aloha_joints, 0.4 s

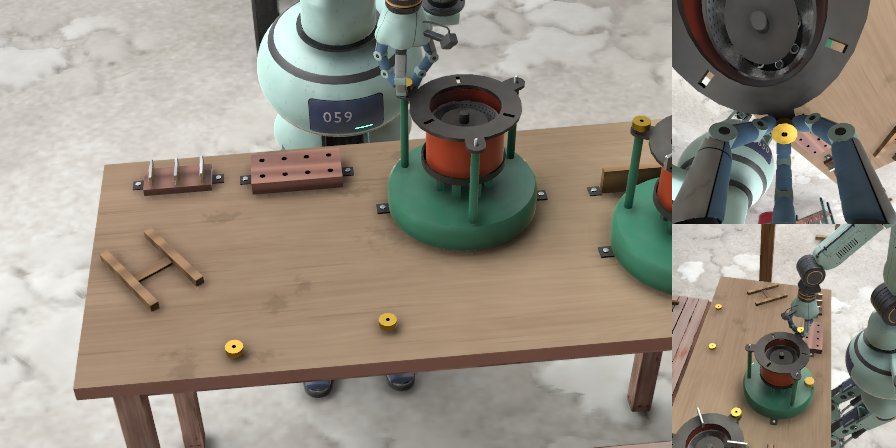R joints -18 -6 134 -4 45 94, 276 88 228, 0 -1 -100, 28 -96 1, 21, tips 0 -19 145, 17 9 146, -16 9 146. Torso joints 278. Base. Camera 1838 -93 1289, -75 2 -66, 8 100 -5
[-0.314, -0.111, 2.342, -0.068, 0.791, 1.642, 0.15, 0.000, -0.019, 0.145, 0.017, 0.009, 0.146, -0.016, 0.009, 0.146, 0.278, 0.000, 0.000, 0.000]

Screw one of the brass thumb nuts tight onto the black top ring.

[-0.310, -0.112, 2.340, -0.059, 0.791, 2.474, 0.05, 0.000, 0.000, 0.135, -0.009, -0.005, 0.129, 0.009, -0.004, 0.130, 0.278, 0.000, 0.000, 0.000]
